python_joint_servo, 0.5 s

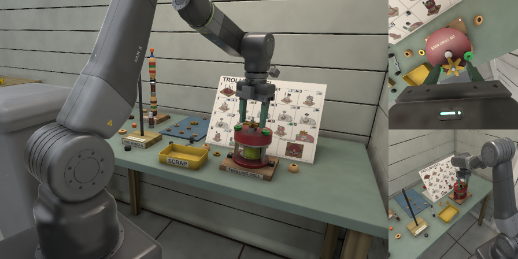R joints -1 38 75 0 67 6, 600 -57 169, 0 0 -100, -9 -100 0, 64. Torso joints 362. Base. Camera -113 -454 417, 70 63 -33, 67 -74 2
arm.servo_j([-0.017, 0.656, 1.303, -0.005, 1.178, 0.113])
arm.gripper.move(0.064)
torso.move(0.362)
base.move(0.000, 0.000, 0.000)

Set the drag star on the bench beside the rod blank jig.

arm.servo_j([-0.017, 0.655, 1.304, -0.006, 1.178, 1.289])
